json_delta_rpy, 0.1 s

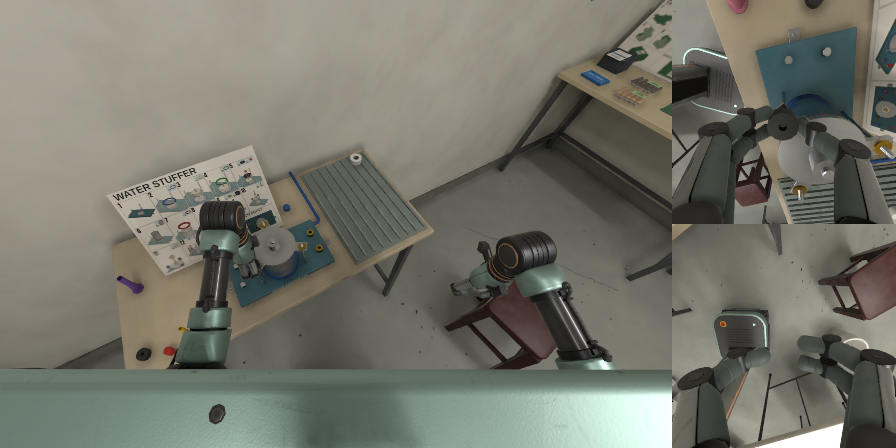R 351 -347 970, 1 1 -100, 7 -100 0, 26, tips 0 -22 130, 12 21 131, -12 21 131. L 434 229 956, 0 -1 -100, 97 25 0, 24, tips 0 21 145, 12 -20 146, -12 -20 147. Base. Head 0 57. Camera 123 -1 1654, 54 0 -84, 0 -100 0

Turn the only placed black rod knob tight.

{"left": {"rotation": {"roll": 0.0, "pitch": 0.1, "yaw": 1.1}, "grip": 0.07, "thumb": {"thumb_x": 0.0, "thumb_y": 1.5, "thumb_z": 0.5}, "middle": {"middle_x": 0.0, "middle_y": -1.3, "middle_z": 0.4}}}
